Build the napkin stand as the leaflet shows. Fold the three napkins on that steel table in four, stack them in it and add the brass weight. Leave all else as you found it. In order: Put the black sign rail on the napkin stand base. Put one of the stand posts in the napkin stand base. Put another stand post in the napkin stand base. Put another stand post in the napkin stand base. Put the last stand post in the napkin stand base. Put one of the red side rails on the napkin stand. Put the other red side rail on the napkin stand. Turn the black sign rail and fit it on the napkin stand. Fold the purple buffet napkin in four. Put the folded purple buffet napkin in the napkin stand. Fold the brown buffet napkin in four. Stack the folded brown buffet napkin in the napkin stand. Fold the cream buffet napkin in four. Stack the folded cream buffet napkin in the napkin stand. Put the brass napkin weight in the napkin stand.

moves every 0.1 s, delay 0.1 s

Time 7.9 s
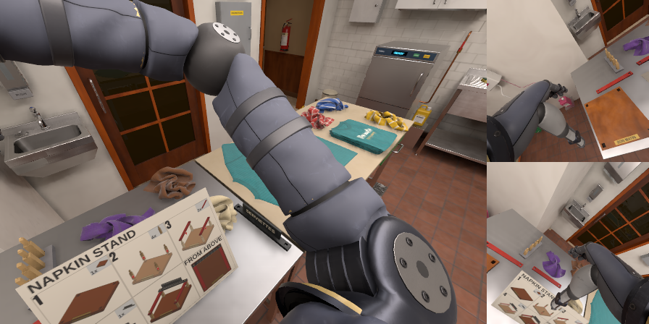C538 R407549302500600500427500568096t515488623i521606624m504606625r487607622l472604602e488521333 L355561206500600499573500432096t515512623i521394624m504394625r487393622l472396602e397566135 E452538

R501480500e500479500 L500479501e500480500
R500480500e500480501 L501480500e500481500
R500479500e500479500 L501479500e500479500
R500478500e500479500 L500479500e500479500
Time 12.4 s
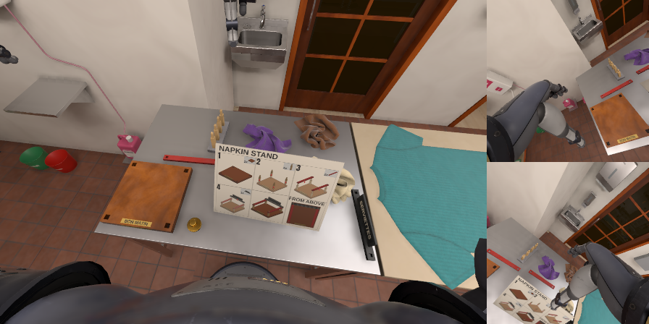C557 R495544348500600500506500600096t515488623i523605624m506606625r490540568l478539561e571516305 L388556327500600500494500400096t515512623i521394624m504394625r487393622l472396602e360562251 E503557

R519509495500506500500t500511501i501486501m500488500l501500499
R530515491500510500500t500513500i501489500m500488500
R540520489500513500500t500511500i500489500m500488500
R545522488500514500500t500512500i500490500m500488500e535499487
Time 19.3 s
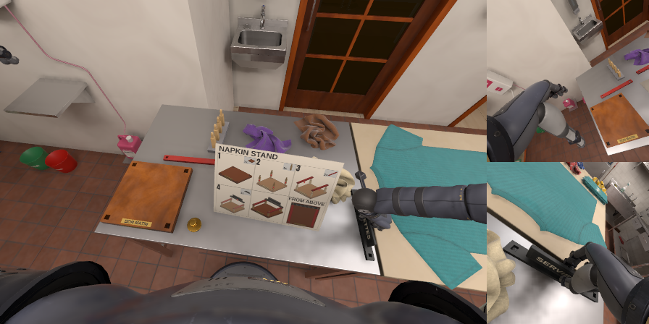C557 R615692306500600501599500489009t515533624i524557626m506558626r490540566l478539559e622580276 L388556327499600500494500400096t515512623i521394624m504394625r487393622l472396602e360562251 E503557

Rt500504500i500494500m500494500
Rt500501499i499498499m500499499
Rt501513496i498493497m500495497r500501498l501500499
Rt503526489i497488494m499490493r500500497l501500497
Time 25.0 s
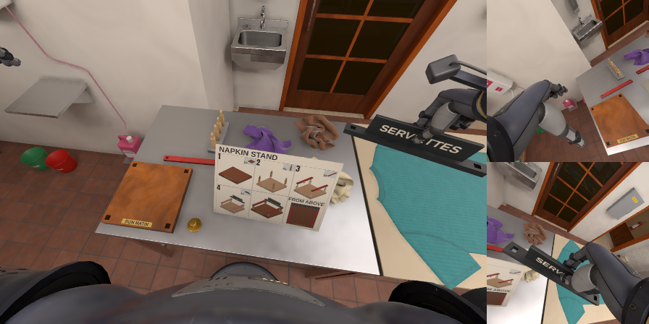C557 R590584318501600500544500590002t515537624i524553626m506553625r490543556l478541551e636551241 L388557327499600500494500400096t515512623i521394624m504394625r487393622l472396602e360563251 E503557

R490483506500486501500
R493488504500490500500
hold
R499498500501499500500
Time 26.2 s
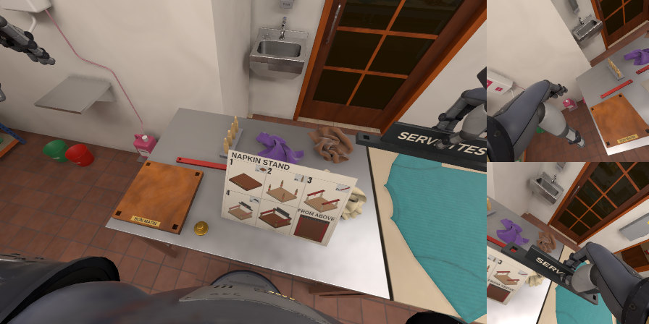C555 R596577308500600500536500593002t515537624i524553626m505554625r490543556l478541551e636551224 L401558341499600500481500402096t515512623i521394624m504394625r487393622l472396602e363564269 E511554

E645453
E655450
E656449
E648452
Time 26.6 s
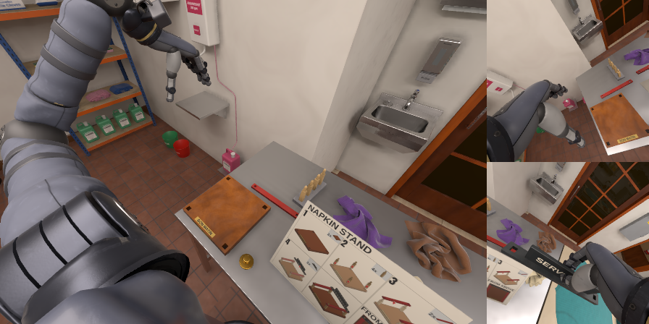C544 R621580240500600500581500558002t515537624i524553626m505554625r490543556l478541551e608554147 L477562375500600500430500429096t515512623i521394624m504394625r487393622l472396602e406567336 E544544

E630458
E604466
E572477
hold
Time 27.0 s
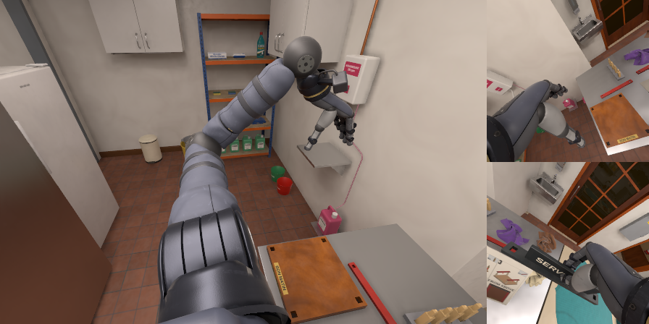C533 R604584168500600500600500503002t515537624i524553626m505554625r490543556l478541551e542558099 L561565361500600500402500480096t515512623i521394624m504394625r487393622l472396602e480571368 E578533

hold
hold
hold
hold
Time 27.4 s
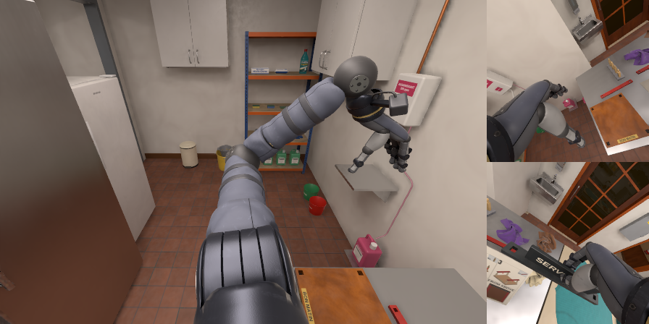C530 R595585154500600500599500489002t515537624i524553626m505554625r490543556l478541551e524559094 L578566351500600501400500494096t515512623i521394624m504394625r487393622l472396602e499572369 E586530

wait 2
R501504504500499500500 L505506494
R503509508t504532484m499485491 L511513486
R505514513500498501500 L518521478
R507518517500497501500 L524527473
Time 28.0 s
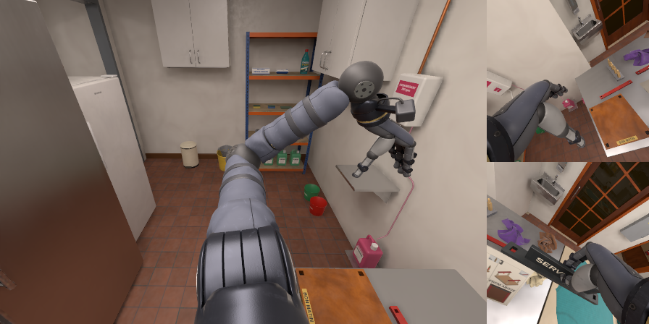C530 R595587156500600500599499490002t515537624i524553626m507554625r490543556l478541551e525558095 L580569348500600501400500494096t515512623i521394624m504394625r487393622l472396602e499571369 E586530

R508520519500497500500t504533484m496487493 L526529471
R507520519500497500500 L525529470
R506520519501497500500t505533484i496481491m496486492 L525529470
R506519519501497500500 L525529470e516449492
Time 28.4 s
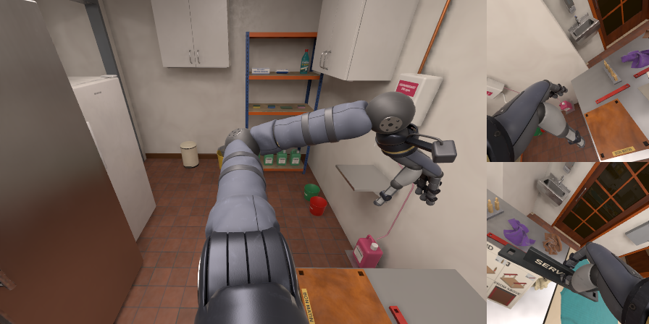C530 R598595164499600499600501494002t515537624i524553626m509554625r490543556l478541551e532558097 L590581336499600501400499494096t515512623i521394624m504394625r487393622l472396602e498558369 E586530

R507520519500497500500 L525529470
R508520519500497500500 L526529469
R508520519500497500500 L527529470
R507519519500498499500i499482491m496485491 L526530470
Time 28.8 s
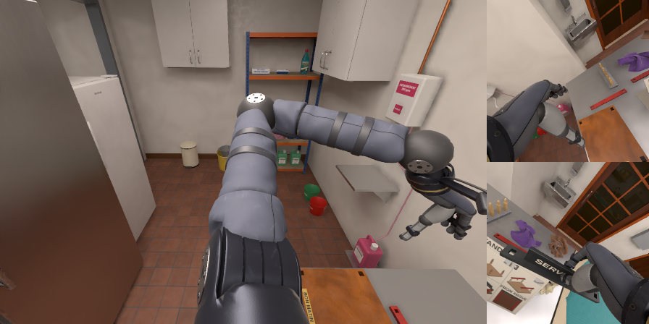C530 R602604172499600500600501499002t514537624i520553626m509554625r490543556l478541551e540558100 L601593323499600501400499494096t515512623i521394624m504394625r487393622l472396602e509536364 E586530

R507519519501498499500 L526529470
R506519518501497500500e517501510 L526528469
R506519518500497500500 L525529469
R507518518500497500500 L524528470
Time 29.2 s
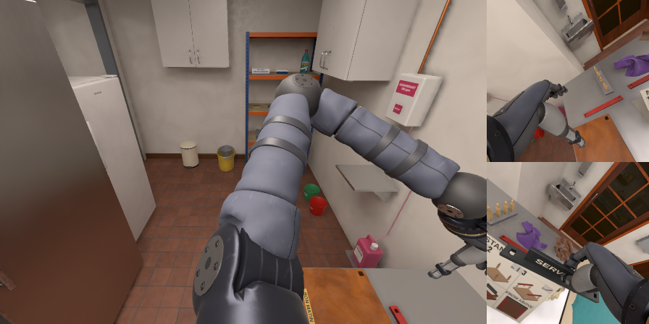C530 R604612179500600500600500502002t514537624i522553625m507554625r490543556l478541551e549560104 L611605311499600501400499494096t515512623i521394624m504394625r487393622l472396602e529527355 E586530

R506515515 L521523476
R503511511500499500500 L515517483
R500505506 L507508491
hold
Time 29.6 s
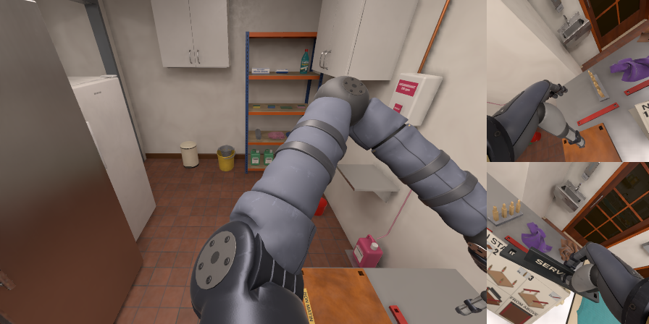C530 R607619187499600500600501506002t514537624i522553625m507554625r490543556l478541551e555561109 L620616299499600500400499494096t515512623i521394624m504394625r487393622l472396602e544528346 E586530

hold
R499499500
hold
hold
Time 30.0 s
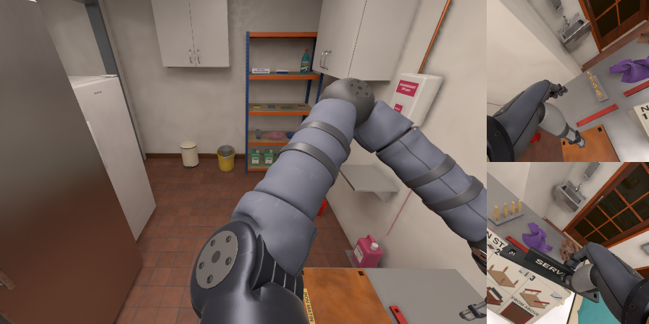C530 R607619187500600500600500506002t514537624i522553625m507554625r490543556l478541551e556561109 L621617298500600500400500494096t515512623i521394624m504394625r487393622l472396602e546528345 E586530

R501500500 L501500500
R501500500
hold
hold
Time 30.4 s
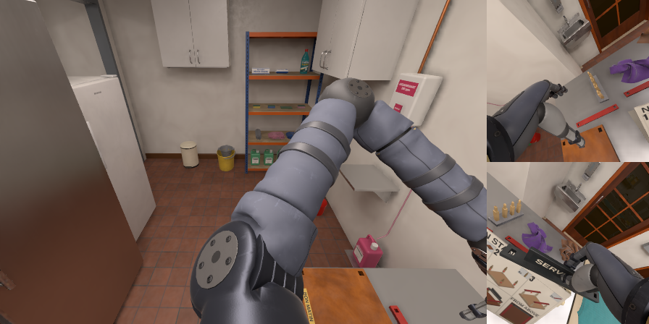C530 R608620187499600500600501506002t514537624i522553625m507554625r490543556l478541551e556561109 L621617298500600500400500494096t515512623i521394624m504394625r487393622l472396602e545528345 E586530

Rt507533484i497483492m498484491
hold
Ri495485493 B500500498
Rt508534483i492489495m497482489 B500500494
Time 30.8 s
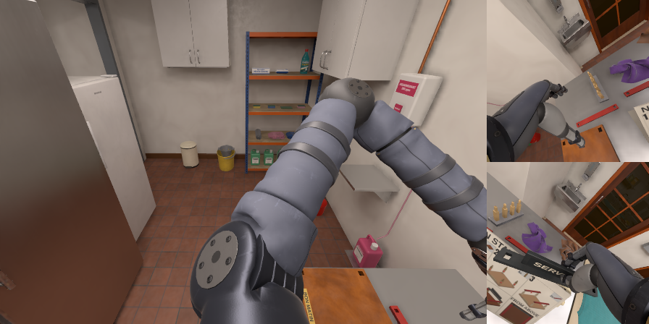C530 R608620187499600500600501506001t514536624i528550625m508555626r490543556l478541551e556561109 L621617298500600500400500494096t515512623i521394624m504394625r487393622l472396602e546528345 E586530

B500500486
Rt509533484i497483492m498483490 B500500478
R500499498t508532484i497480491m500485492 L501499499 B500500471
L501499498 B500500465
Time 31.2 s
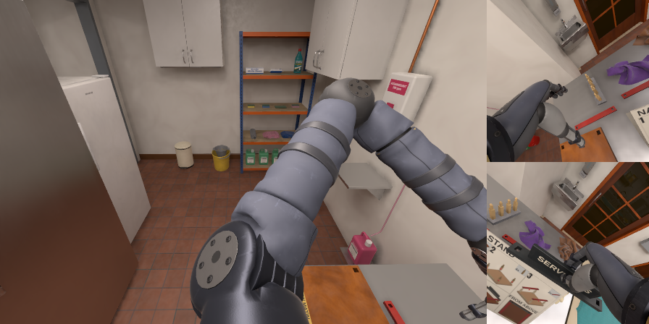C530 R608620187499600500600501506002t515537624i523555626m505553625r490543556l478541551e556561109 L621617298500600500400500494096t515512623i521394624m504394625r487393622l472396602e546528345 E586530

Ri495482491m502487493 B500500458
R499500499i495481491m504490495 B500500451
Rt504532484i497479490m502489494 B500500446
Rt500531484m498487492 L500500499 B500500441
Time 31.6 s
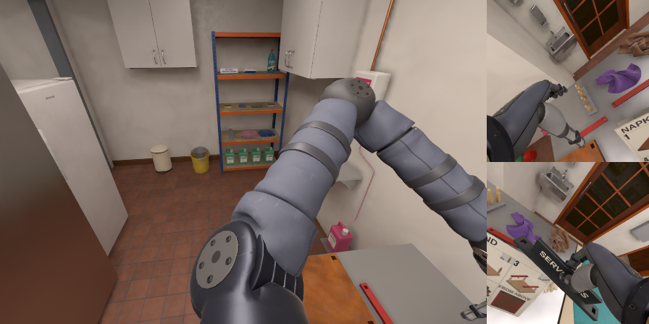C530 R608619187499600500600501506001t520538624i521555626m507552624r490543556l478541551e556561109 L622617298500600500400500494096t515512623i521394624m504394625r487393622l472396602e546528345 E586530

Ri494481491 B500500436
B500500431
Rt499532484m501487493 B500500427
R499499499i493484493 B500500424
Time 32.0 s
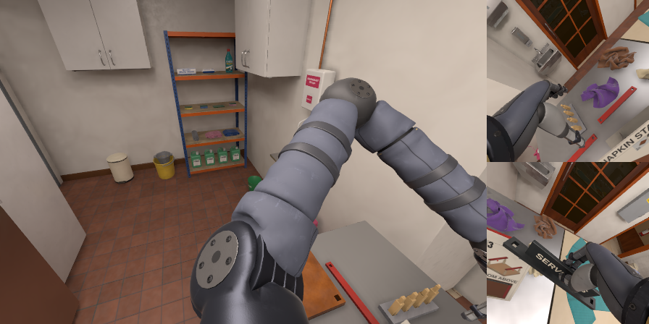C530 R608620187499600500600501506001t520537624i527553626m504553625r490543556l478541551e556561109 L622617298500600500400500494096t515512623i521394624m504394625r487393622l472396602e546528345 E586530

R499499499 L499499499 B500500421
Ri492485493m496484490 B500500419
B500500417
B500500416
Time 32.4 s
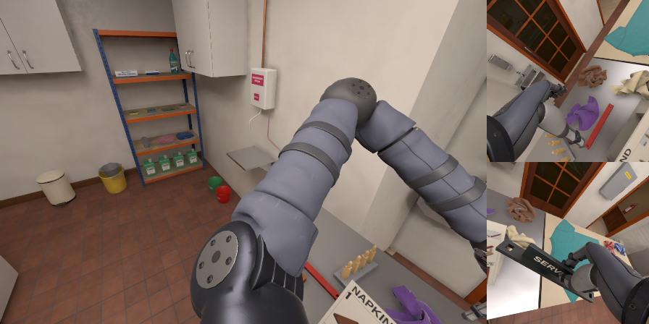C530 R607620187499600500600501506002t519537624i526553626m509554625r490543556l478541551e555561109 L622617298500600500400500494096t515512623i521394624m504394625r487393622l472396602e546528345 E586530

Rt499532484i496481491m498487493 B500500416
B500500416
B500500417
B500500418
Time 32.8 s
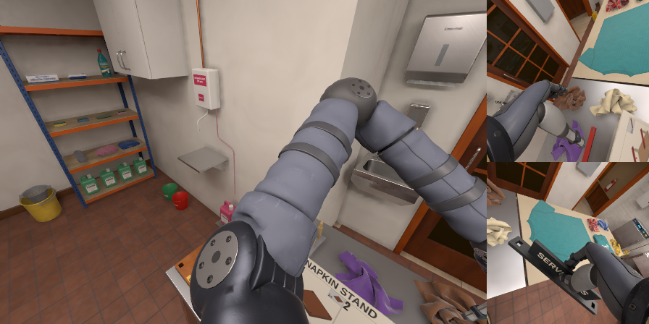C530 R607620187499600500600501506001t519537624i522554626m509552624r490543556l478541551e555561109 L622617298500600500400500494096t515512623i521394624m504394625r487393622l472396602e546528345 E586530

B500500421
B500500424
Rt498532484 B500500428
B500500432
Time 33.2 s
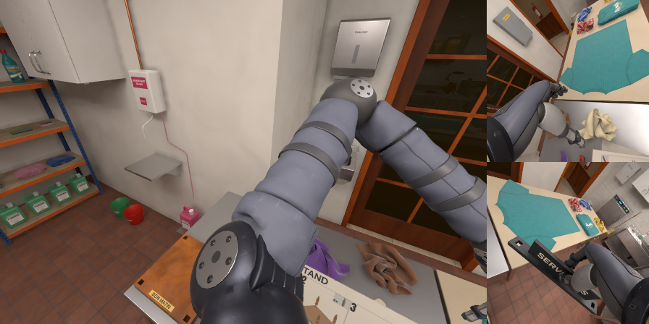C530 R608620187499600500600501506001t518537624i522554626m509552624r490543556l478541551e555561109 L622617298500600500400500494096t515512623i521394624m504394625r487393622l472396602e546528345 E586530

L499500501 B500500436
B500500441
B500500447
B500500453
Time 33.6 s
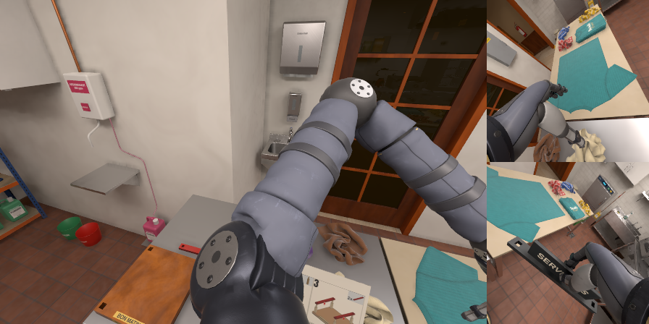C530 R608620187499600500600501506001t518537624i522554626m509552625r490543556l478541551e555561109 L622617298500600500400500494096t515512623i521394624m504394625r487393622l472396602e546528345 E586530

R500499501t497532484m496486492 B500500459
L499500501 B500500466
L499500502 B500500473
R500500502 B500500479
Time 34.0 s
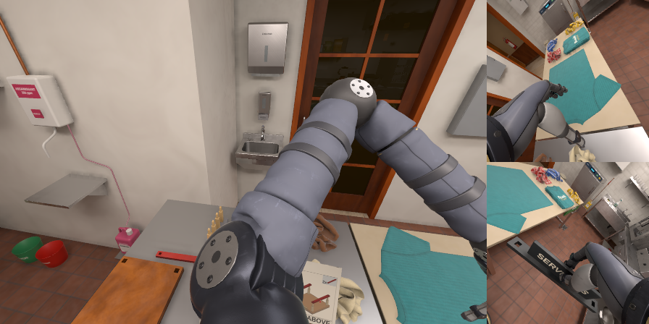C530 R608620187499600500600501506001t518537624i522554626m509552624r490543556l478541551e555561109 L622617298500600500400500494096t515512623i521394624m504394625r487393622l472396602e546528345 E586530

B500500486
hold
R500499501 B497500499
L499500501 B491500501
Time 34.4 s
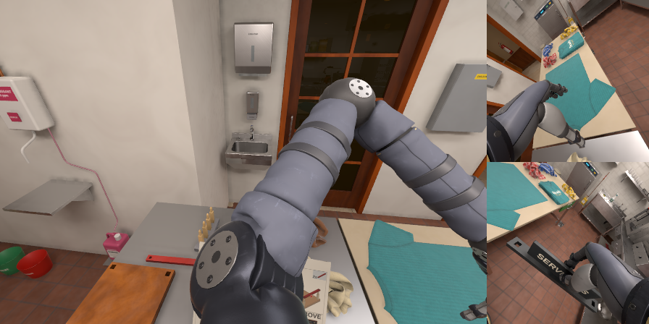C530 R608620187500600500600500506001t517537624i522554626m509552624r490543556l478541551e556561109 L621617298500600500400500494096t515512623i521394624m504394625r487393622l472396602e546528345 E586530

L498499501 B483500500
Rt496532484i497482492 B476500500
B468500500
Ri496485494 B461500500
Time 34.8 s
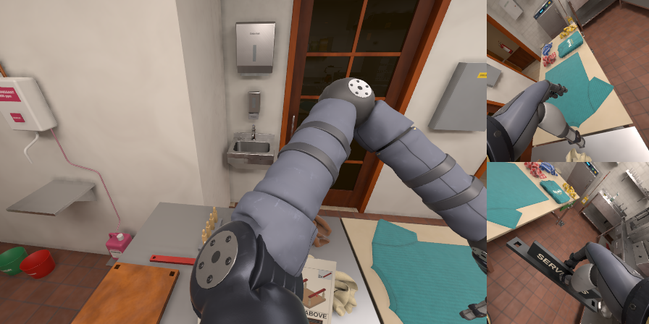C530 R607620187499600500600501506001t517537624i524554626m509553625r490543556l478541551e555561109 L621617298499600500400499494096t515512623i521394624m504394625r487393622l472396602e544528345 E586530

Rt500533483i495496498m495481489 B455500499
Rt508531485i497499499m495479487 B449500499
Rt514528487i498495497m495477486 B444500499
Rt515527488i498491496m497477487 B440500499
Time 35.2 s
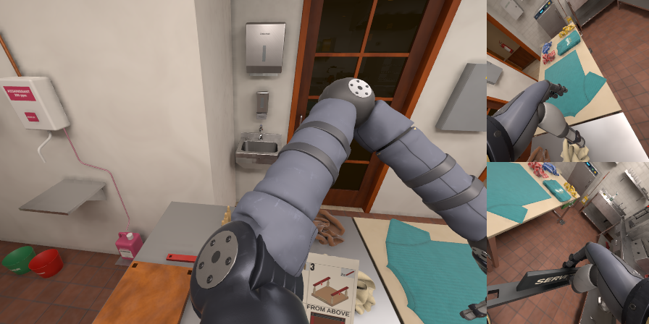C530 R608620187499600500600501506000t504541621i523549624m507557627r490543556l478541551e555561109 L621617298500600500400500494096t515512623i521394624m504394625r487393622l472396602e545528345 E586530

B436500499
Rt514527487i496489495m498478487 B433500499
Rt514528487i496491496 B430500499
B429500499
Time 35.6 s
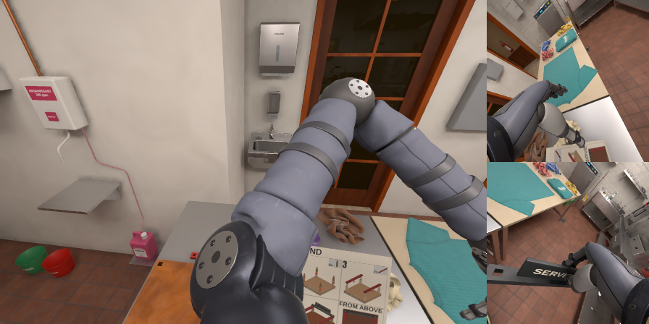C530 R608620187499600500600501506000t507540622i525551625m507557627r490543556l478541551e556561109 L621617298500600500400500494096t515512623i521394624m504394625r487393622l472396602e545528345 E586530

Rt516528487i496488494m498477486 B428500499
B429500499
B430500499
Rt516529486i497484493m499480488 B432500499
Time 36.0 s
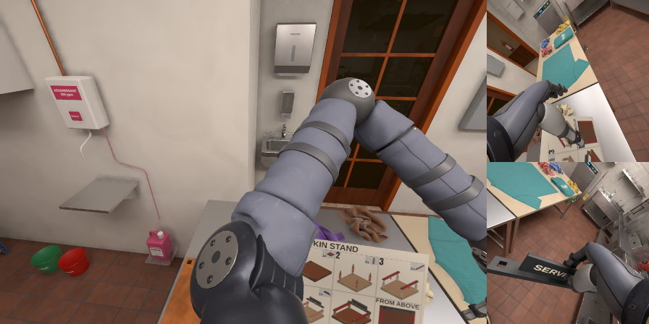C530 R608619187500600500600500506000t508539622i523553625m505556626r490543556l478541551e556561109 L621617298500600500400500494096t515512623i521394624m504394625r487393622l472396602e546528345 E586530

Ri497482491m500482489 B435500499
Rt514530485i496483492m499482489 B438500499
Ri495484493m498480488 B442500500
Rt514531485i496482492m499481489 B447500500
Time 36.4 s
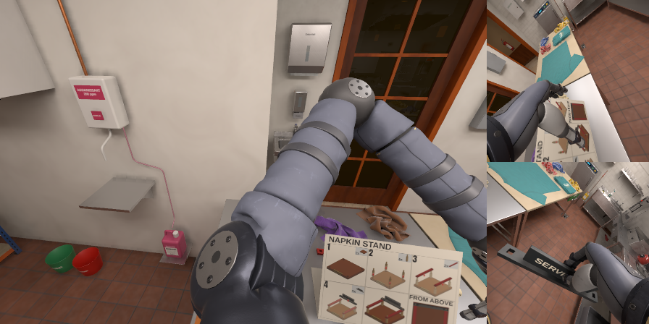C530 R608619187500600500600500506001t511538623i524554626m506555626r490543556l478541551e556561109 L622617298500600500400500494096t515512623i521394624m504394625r487393622l472396602e546528345 E586530

Ri493488495m498480488 B453500500
Ri494484493m499482489 B459500499
Ri495481491m500485491 B466500499
Rt506531484i495479490m500488492 B473500499
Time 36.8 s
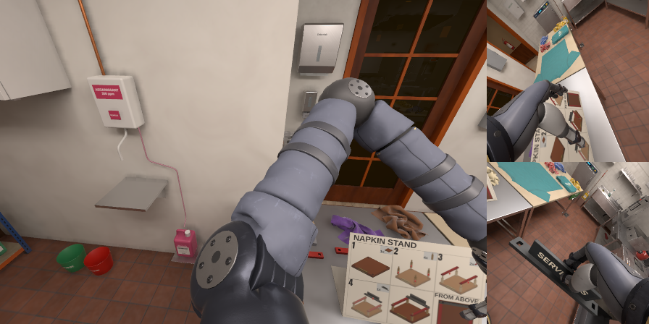C530 R608619187500600500600500506002t518537624i524556627m505552625r490543556l478541551e557561109 L622616298500600500400500494096t515512623i521394624m504394625r487393622l472396602e546528345 E586530

Rt503531485i495477490m500491495 B480500500
Rt501531485i495478490m499490494 B487500500
hold
Rt500531485i494479490m501493496 B498500497
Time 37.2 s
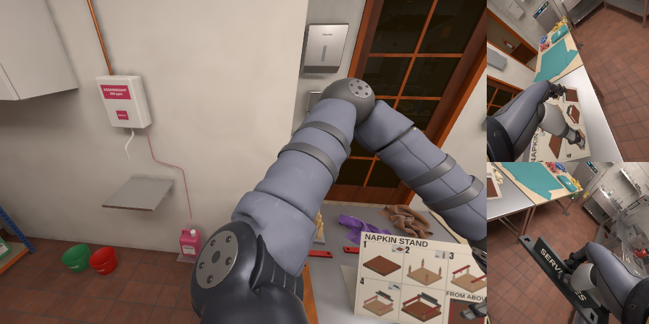C530 R608619187500600500600500506000t522538624i525556627m504550623r490543556l478541551e557561109 L622616298500600500400500494096t515512623i521394624m504394625r487393622l472396602e546528345 E586530

Rt499531484i493481491m504497498 B495500491
Rm503495497 B490500483
Rt498530485i494479490m501490495 B486500476
Rt499529486m499486493 L495497498 B483500470
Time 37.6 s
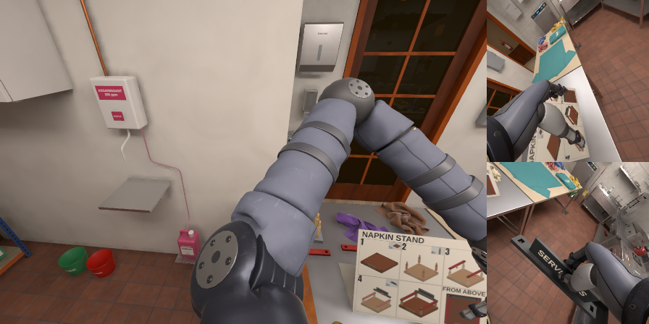C530 R607620187499600500600501506001t520539623i525556626m506553625r490543556l478541551e554561109 L621617298499600500400499494096t515512623i521394624m504394625r487393622l472396602e544528345 E586530

R496498498 L497498498 B479501463
Rt498529486m497485491 B475501456
R500500499t498530485m496484490 B472501451
B469501447
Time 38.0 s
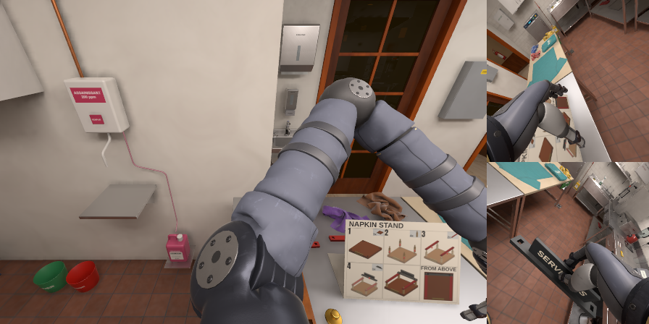C530 R608620187499600500600501506001t520538624i524556626m509552625r490543556l478541551e556561109 L622617298500600500400500495096t515512623i521394624m504394625r487393622l472396602e546528345 E586530

Ri495480491m497486492 L498499499 B466502441
Rt498530485m499488494 B462502436
B460502432
B458503428
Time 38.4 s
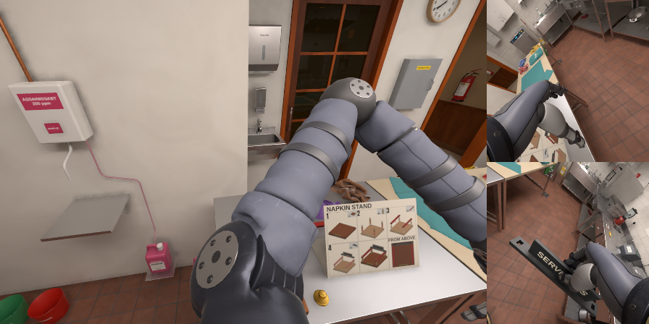C530 R607620187499600500600501506001t519538624i525555626m505552625r490543556l478541551e555561109 L621617298500600500400500494096t515512623i521394624m504394625r487393622l472396602e545528345 E586530

R499499500m504491495 B456503424
B454503422
Rt499530485m503489494 B453504420
Rm499484491 L499499500 B452504417
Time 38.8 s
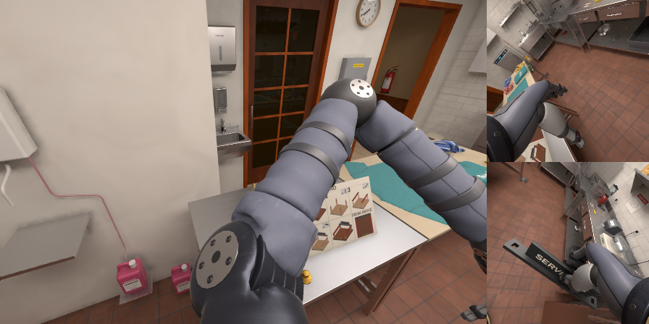C530 R607620187499600500600501506002t517538624i525555626m506555626r490543556l478541551e555561109 L621617298500600500400500494096t515512623i521394624m504394625r487393622l472396602e545528345 E586530

Ri495483492 B451504417
B451504417
Ri496483492m496482490 B451504416
Ri496481491m495482489 B451504417
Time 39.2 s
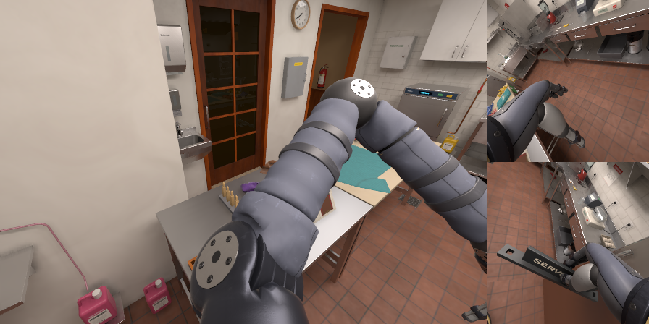C530 R608620187499600500600501506002t515538624i523554626m510555626r490543556l478541551e555561109 L622617298500600500400500494096t515512623i521394624m504394625r487393622l472396602e546528345 E586530

Ri495484493m496482490 B451504418
Rt505531485i494491496m499483490 B452504419
Ri496488494m498482490 B454504422
Rt509531486i498483492 B455504425
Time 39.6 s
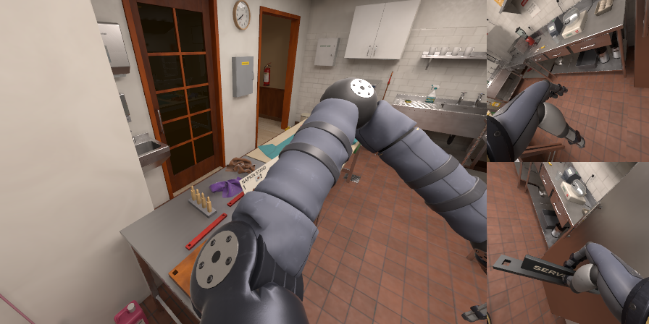C530 R608620187499600500600501506001t510537623i521552625m507555626r490543556l478541551e555561109 L622617298500600500400500494096t515512623i521394624m504394625r487393622l472396602e546528345 E586530

Ri496486493 L500500502 B457504428
Ri495488494 B459503432
B462503436
Rt509531485i496485493 B464503440
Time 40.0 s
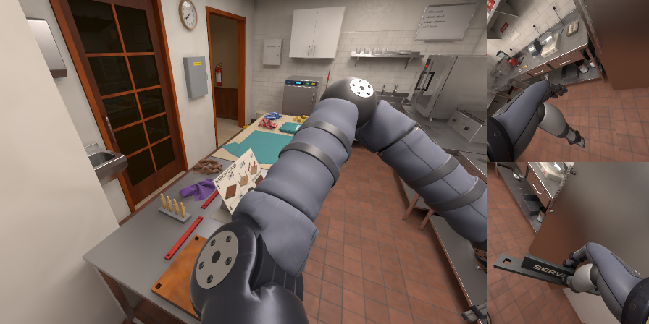C530 R608620187500600500600500506001t511537623i524552625m506555626r490543556l478541551e550561107 L622617298500600501400500494096t515512623i521394624m504394625r487393622l472396602e547528343 E586530

B467503444
R500500501 L500501501 B470502451
B473502457
R501500502 B477502463
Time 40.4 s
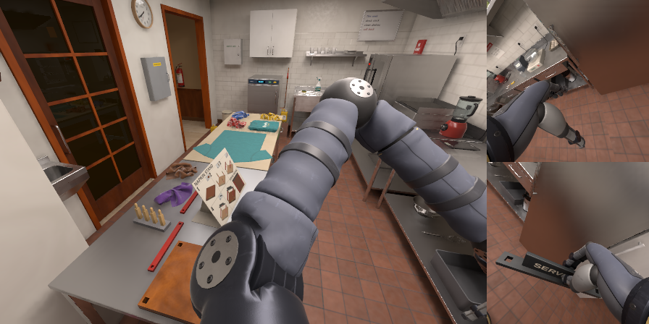C530 R608620187500600500600500506001t512537624i524552625m506555626r490543556l478541551e556561109 L622617298500600501400500495096t515512623i521394624m504394625r487393622l472396602e546528345 E586530

Rt510531485 B481502469
R501500502 L501500502 B485501475
B488501481
B492501487
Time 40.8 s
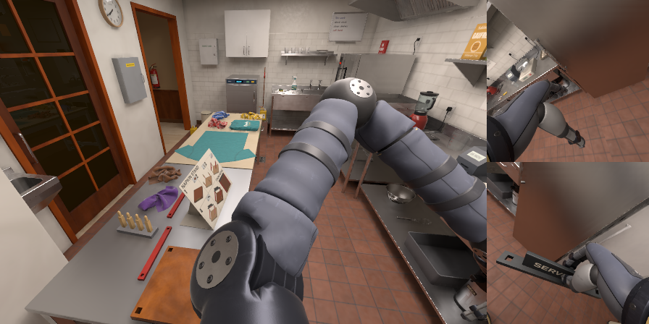C530 R608619187500600500600500506001t512537624i524553625m506555626r490543556l478541551e556561109 L622617298500600500400500495096t515512623i521394624m504394625r487393622l472396602e546528345 E586530

R501500502 L500501502 B496501492
B496501496
L501501501 B489501497
R500499500t511531485 B478501499
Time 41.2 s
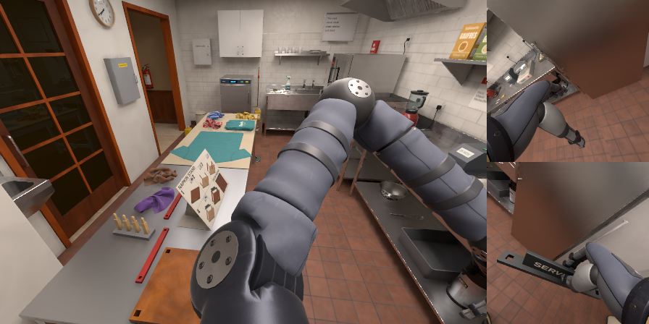C530 R608620187500600500600500506002t513537624i524553625m506555626r490543556l478541551e556561109 L622617298500600500400500494096t515512623i521394624m504394625r487393622l472396602e546528345 E586530

B466501503
B456500508
B448500509
R495497501 B442500508
